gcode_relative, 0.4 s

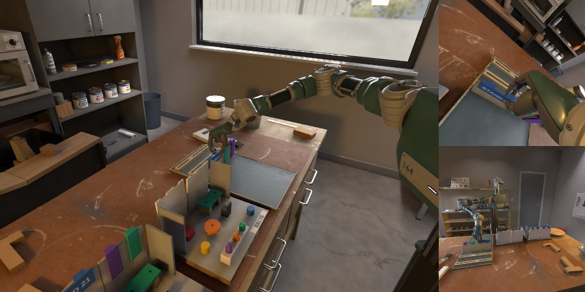R 523 -479 110, 1 0 -100, 87 -50 1, 11, tips 15 35 124, 24 61 125, 6 60 125, -10 40 62, -21 40 56. Base. Camera 536 458 656, -2 -87 -49, -100 1 2

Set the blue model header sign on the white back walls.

G91 G1 X-0.3 Y0.9 Z8.8 A0.0 B0.0 C0.0 S0.0
M100 (index) 0.0 -1.0 -0.2
M100 (ring) 0.3 1.0 -4.6
M100 (little) -1.1 0.6 -2.9
